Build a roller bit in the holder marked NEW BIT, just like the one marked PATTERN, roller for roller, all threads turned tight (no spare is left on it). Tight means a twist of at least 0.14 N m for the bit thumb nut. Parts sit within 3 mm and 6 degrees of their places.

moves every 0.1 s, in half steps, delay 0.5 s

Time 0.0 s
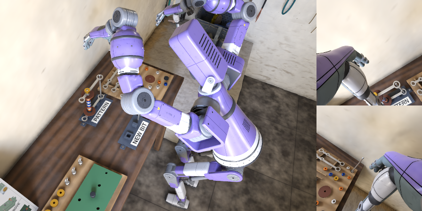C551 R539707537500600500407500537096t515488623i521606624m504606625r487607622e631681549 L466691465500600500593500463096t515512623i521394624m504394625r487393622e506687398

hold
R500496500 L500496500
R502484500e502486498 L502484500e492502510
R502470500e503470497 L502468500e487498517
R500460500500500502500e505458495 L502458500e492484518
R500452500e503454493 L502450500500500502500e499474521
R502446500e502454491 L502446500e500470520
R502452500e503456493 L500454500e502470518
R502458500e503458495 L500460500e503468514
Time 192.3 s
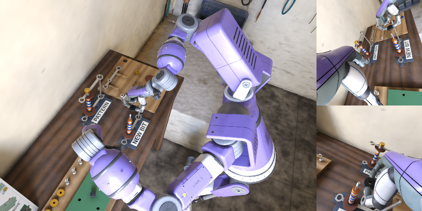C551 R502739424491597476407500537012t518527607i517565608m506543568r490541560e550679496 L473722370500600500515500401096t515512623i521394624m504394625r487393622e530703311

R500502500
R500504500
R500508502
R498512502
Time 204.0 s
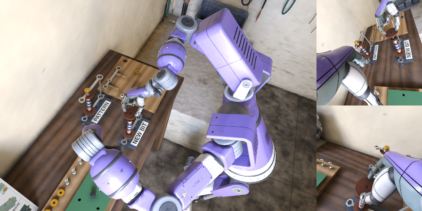C551 R501736422487593465407500537023t515520624i515573625m506544567r490541560e553682501 L473722370500600500515500401096t515512623i521394624m504394625r487393622e530703311

R500532500
R500530500
R500518500m500500501
Rt500505500i500495500
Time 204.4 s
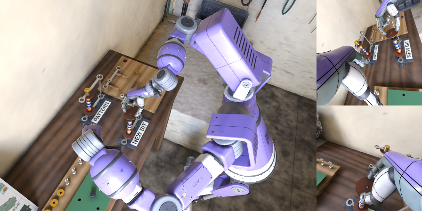C551 R501737422487593465407500537023t515520624i515573625m506544567r490541560e553683501 L473722370500600500515500401096t515512623i521394624m504394625r487393622e530703311

Rt500506499m500501499r500501499
Rt500505499
Rt500504500i501497500
Rt500500501i501502501m500499504
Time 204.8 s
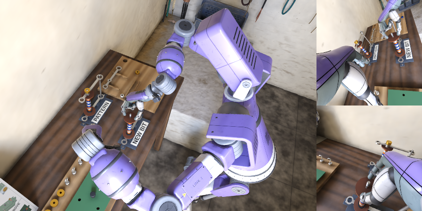C551 R501743422487593465407500536023t515520624i515573625m506544567r490541560e552687501 L473722370500600500515500401096t515512623i521394624m504394625r487393622e530703311

Rt500492502i501513501m499499521r500499501
Rt500479501i506524500m498523549r500499503
Rt500474499i507526498m499549551r500499505
Rt500476497i506516498m501562532r500499505
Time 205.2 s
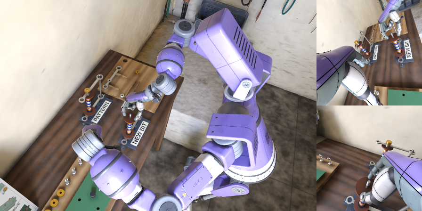C551 R501743422486593465407500536024t515521624i515574626m506544567r490542559e552687501 L473722370500600500515500401096t515512623i521394624m504394625r487393622e530703311

Ri503506499m502534509r500499504
Ri502503499m501519499
Ri501503499m500507499r500500501
hold
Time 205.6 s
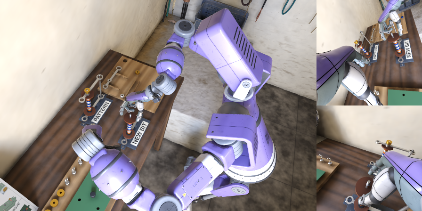C551 R501743422487593465407500537063t515502626i520597626m505564616r490541562e552687501 L473722370500600500515500401096t515512623i521394624m504394625r487393622e530703311

Rt500501500i500498500m500498500
R500486500t500506501i500489501m500491500
R500466500t500511501i500484501m500487500e502472500
R496444509502500500500t500515501i500486501m500487501
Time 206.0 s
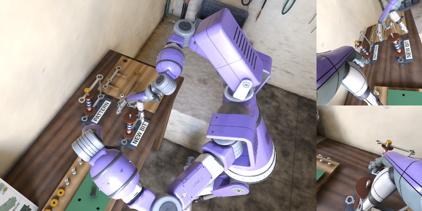C551 R501743422487593465407500537096t515488623i524604624m506605625r490540566e552687501 L473722370500600500515500401096t515512623i521394624m504394625r487393622e530703311

R493434524t500513500i500487500m500487500
R484450555504500499500t500512500i500488500m500488500
R474480586508500498500t500513500i500489500m500488500e541488546
R469500599507500496500t500512500i500488500m500488500e546496551
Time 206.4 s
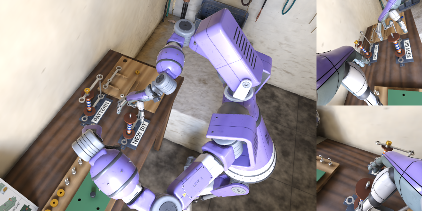C551 R501740422486593465407500537086t515494624i524594625m506597625r490540566e552684501 L473722370500600500515500401096t515512623i521394624m504394625r487393622e530703311

R469504599507500496500t500510500i500488500m500488500e545500547
R469508599508500498500t500510500i500494500m500489500e542508542
R469510601508500498500t500509500i500496500m500495500e538508534
R469522601509500496500t500503500m500497500e533510529
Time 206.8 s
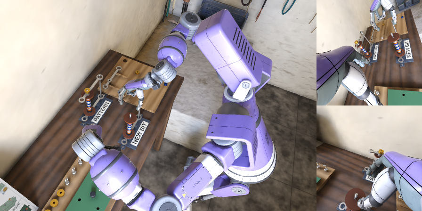C551 R497730433487594468407500537054t515511624i524578626m506581625r490540566e559678508 L473722370500600500515500401096t515512623i521394624m504394625r487393622e530703311

R470532595509500496500
R473546590509502496500t500504499i500497499m500496499r500500499
R474554584510502498500t500503500i500500499m500499500r500501500
R475564581510500498500t500504499i500498499m500499499r500500499
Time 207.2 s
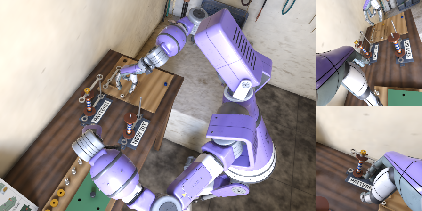C551 R491731455490596473407500536029t515524625i524568626m506568625r490540566e568679517 L473722370500600500515500401096t515512623i521394624m504394625r487393622e530703311

R475566579510500498500t499500500i500501500m500501500r500500501e501526504
R475566579510500498500i500501501e498522500
R475566579512500497500
R476564577510500498500
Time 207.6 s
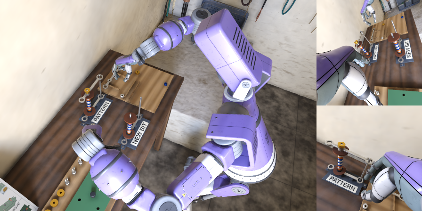C551 R485741476493598480407500537023t515527624i524565625m506565625r490540566e572684521 L473722370500600500515500401096t515512623i521394624m504394625r487393622e530703311

R477568579509500496500
R476562575510502498500
R477562571510502498500
R482550557508500498500r500500499
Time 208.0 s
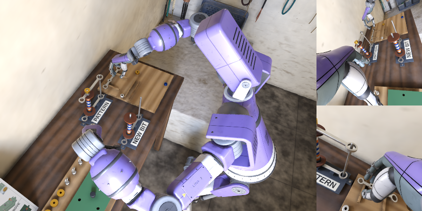C551 R479757496496599488407500536023t515528624i524566626m506566625r490540567e572690521 L473722370500600500515500401096t515512623i521394624m504394625r487393622e530703311

R489536541506500499500
R493518522
Re495496495
hold
